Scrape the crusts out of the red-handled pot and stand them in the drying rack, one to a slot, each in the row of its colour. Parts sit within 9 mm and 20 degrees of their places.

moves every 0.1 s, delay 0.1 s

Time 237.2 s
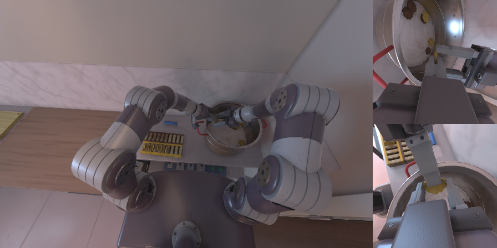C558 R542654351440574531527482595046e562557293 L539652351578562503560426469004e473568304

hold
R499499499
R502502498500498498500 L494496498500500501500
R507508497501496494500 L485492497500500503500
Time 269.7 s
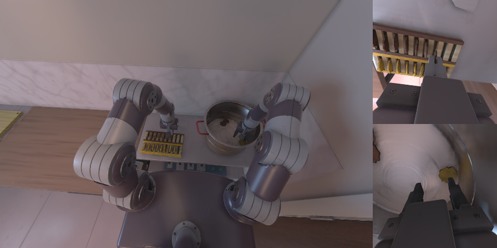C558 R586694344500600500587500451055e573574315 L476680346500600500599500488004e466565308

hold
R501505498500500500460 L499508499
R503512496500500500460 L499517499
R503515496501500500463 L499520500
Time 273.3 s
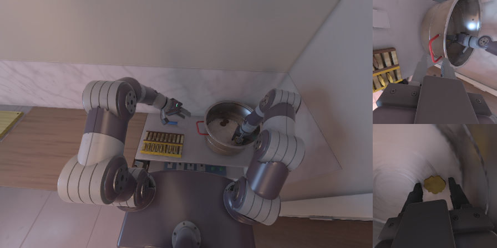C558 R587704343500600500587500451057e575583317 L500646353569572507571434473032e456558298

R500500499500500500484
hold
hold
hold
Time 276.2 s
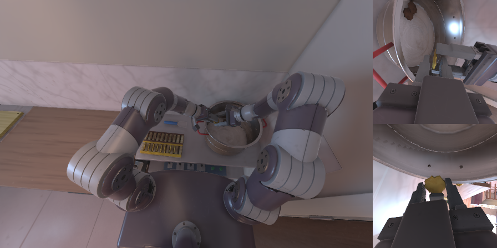C558 R541653351439574530496535406045e563553297 L539651350579562507560426470004e472567301

hold
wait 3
R499500499500500500510
hold
hold
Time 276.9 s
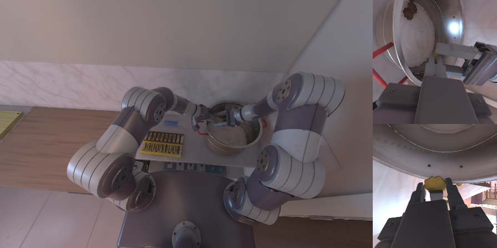C558 R541653351439573530496535406056e563553297 L539651350578562507561426470004e472567301

hold
R502502501500499498500 L495497498500500501500
R506508505501497494500 L488493497500500503500
R512515510501493489500 L477492493498499509500
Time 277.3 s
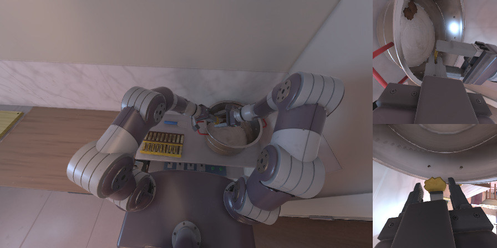C558 R542654352440575529498535406056e563554298 L537651349578563507561427470004e471565300

R517522513501490485500 L467494488496498517500
R521528517501487482500 L457501482496498522500
R524531519501485480500 L450510475496498523500
R526533520501484480500 L447519471496497523500
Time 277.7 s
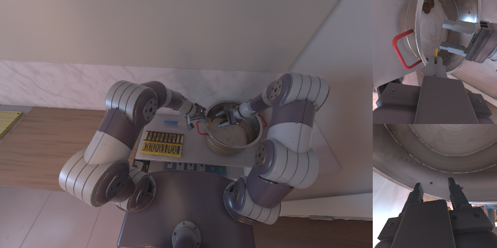C558 R551665358455587521522533408056e564561307 L522650343560580506578443475004e467555293

R527533521500483480500 L448526470496497522500
R528533522499482480500 L450532471496497522500
R527533521498482480500 L453537472496497522500
R525532519497483482500 L458539475497496521500
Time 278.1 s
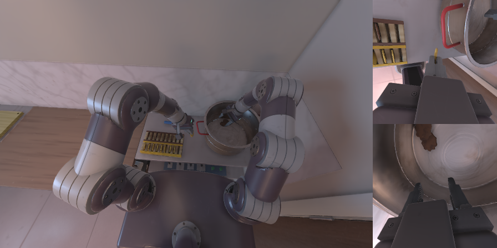C558 R563680367477597510553521418056e564573319 L501662331532595503593469481004e467552292

R523530517496484484500 L465540479497496521500
R517526512497486486500 L476534485498497519500
R510520506498490490500 L487526492499498513500
R504512501498494494500 L494516496500499507500
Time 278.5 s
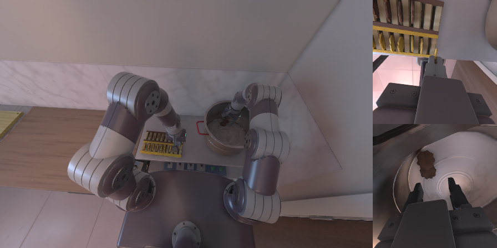C558 R571692373497600501573503432056e562586325 L488677324504600500599496487004e474556301

R500505498 L497506497
hold
hold
hold
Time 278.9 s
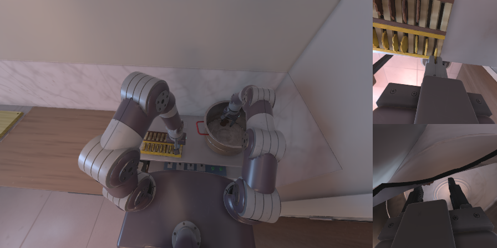C558 R572694374500600500575500434056e561587326 L487680323500600500599500487004e475557302

R500504502500500500460 L499508500500499500500
R501508504500500500460 L499517500
R500511503500500500460 L499520500
R500511502501500500489 L500519500
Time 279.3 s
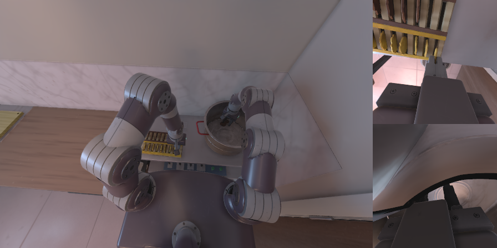C558 R572697375500600500575500434010e562591327 L486685324500600500599500488004e477562306

R500510500 L500518499
R500508499 L499515499500500500510
R499504499 L499508498
R499501499
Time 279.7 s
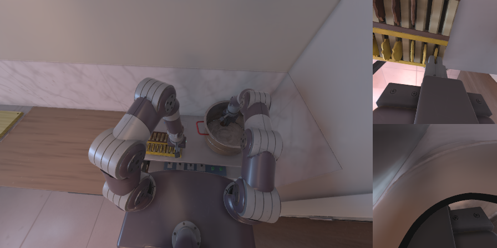C558 R572702375500600500575500434007e562594328 L486693323500600500599500488014e479567309

hold
hold
hold
R499500494 L501490502501500497500
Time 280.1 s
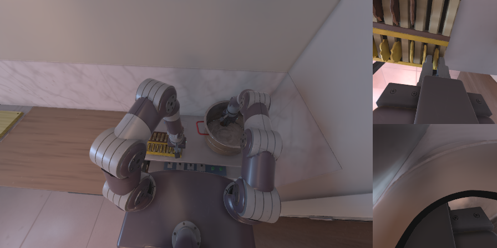C558 R572702375500600500575500434007e562594328 L486693323500600500599500488014e479567309

R498500489 L503480506501501494500
R497500486 L506470513501503489500
R497500485 L510463521502504484500
R497500486 L513458527503503481500
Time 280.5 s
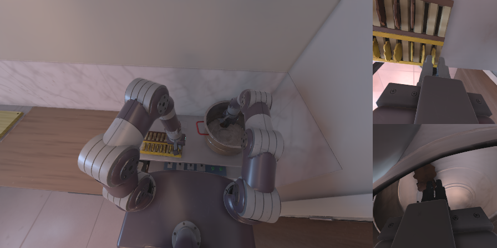C558 R571702371500600501575500434007e562591326 L489683328513599501598488486014e469561300

R498499488 L514457530503503481518
R499495493 L514456531503504480500
R500490498500500500540 L514455530504504479500
R501490506500500500540 L513455528504503477500
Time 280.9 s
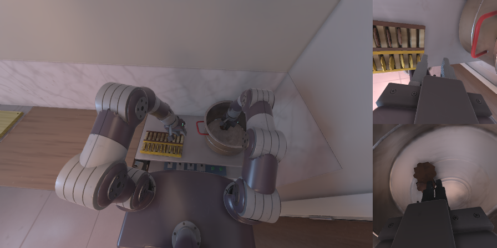C558 R571701368500600501575500434007e561588325 L495664341541591504590460480032e461558295

R502493512499500500540 L512457526504503477500
R502495515499500500518 L510466521504502482500
R502496514 L507477515502501487500
R501497508 L504488507501501493500
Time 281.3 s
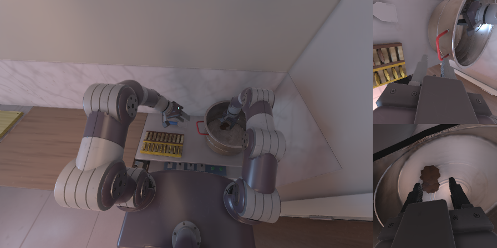C558 R572698373500600499575500434058e562590326 L500648351566575507574438474032e457559296

hold
R500499499
hold
hold
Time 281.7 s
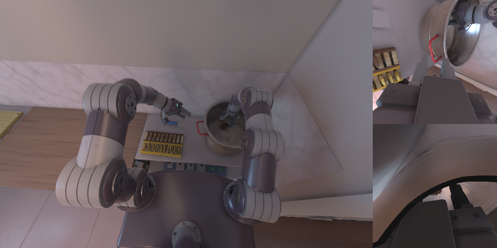C558 R572698374500600500575500434058e562590327 L501646353569572507571435473032e457559297

hold
hold
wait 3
R500506501
R501513502
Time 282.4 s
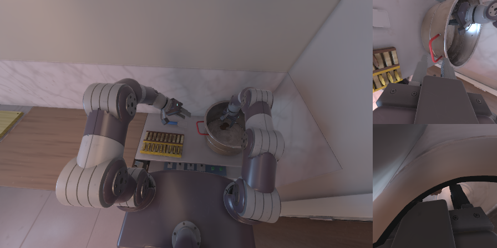C558 R572698374500600500575500434058e562592327 L501646353569572507571435473032e457559297

R501515502
R501512500
R500507499
hold
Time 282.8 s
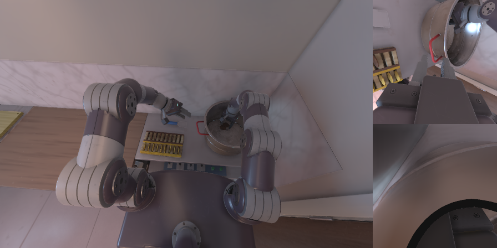C558 R573704375500600499575500434058e562597328 L501646352569572507571435473032e457559296

hold
R499499499501500500483
hold
hold
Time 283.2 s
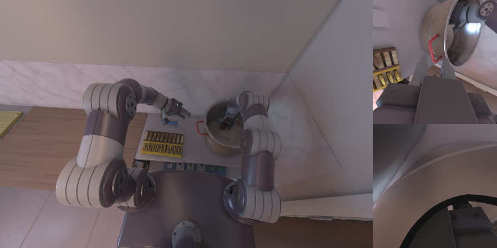C558 R572704375500600500575500434045e562596328 L501646353569572507571435473032e457559297

hold
hold
hold
R498490498501502502500 L505500498500500499500
R494480496502505504500e501492497 L510500498e504496506
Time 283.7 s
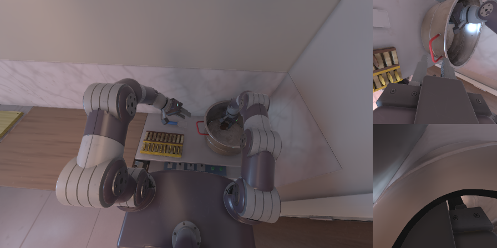C558 R572703375499600501575502433044e562595327 L502647352569572507571434473032e457559297

R488472491503510509500 L513499497500500499500
R481465486504513513500 L516499497501500498500
R475461481504515515500 L521499496501500497500
R472460478504515515500 L525500496501501497500
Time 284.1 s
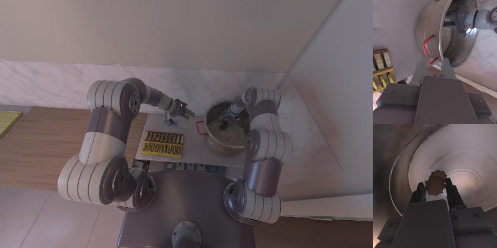C558 R564689370483598509560517422044e563580320 L509647352571570507569433473032e460558298

R472460476503516517500 L528500496501501497500
R472459476502517519500 L530500496500500497500
R472458476500517521500 L531500496500500496500
R473457477499518522500 L531499496501501496500
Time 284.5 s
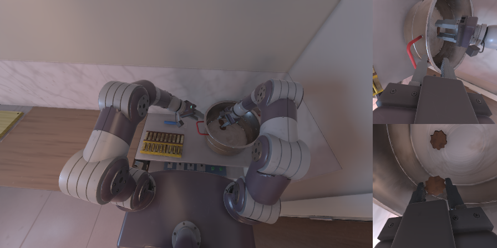C558 R552672360462590519532533411044e563565308 L522647350574567507566430472032e465561299

R475458478498517523500 L528500496501501496500
R477462480498515522500 L524502497501500497500
R481470484498512517500 L520504498501500497500
R487479489498508512500 L517504499501500497500
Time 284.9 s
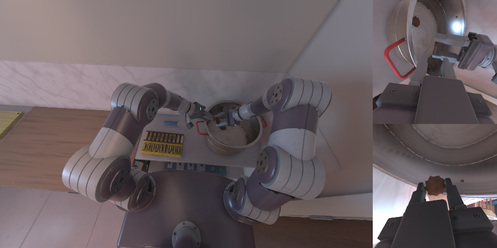C558 R543656353443577529501536407044e562556297 L533649350577563507562428470032e469563300

R493489494 L513504499
R497496498 L510505500500500499500
L509506500
R499499499500500501500 L507505499500500499492
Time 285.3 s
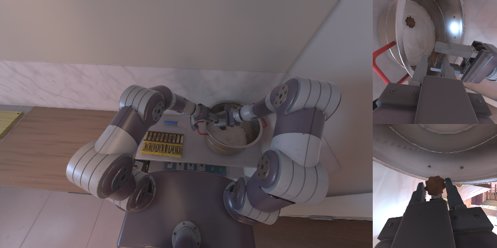C558 R541654351440574530496535406044e562555295 L538651350578562507561427470032e472566301

L504502499
hold
L499499499
L499499499500500500476
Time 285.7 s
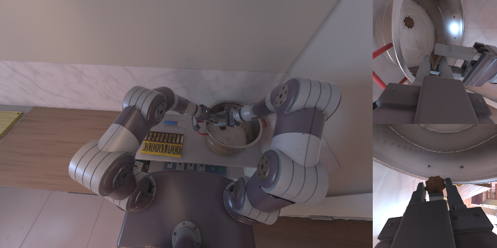C558 R541654351439573530496535406044e562555295 L539652350578562507561426470024e473567302

hold
hold
hold
hold
hold
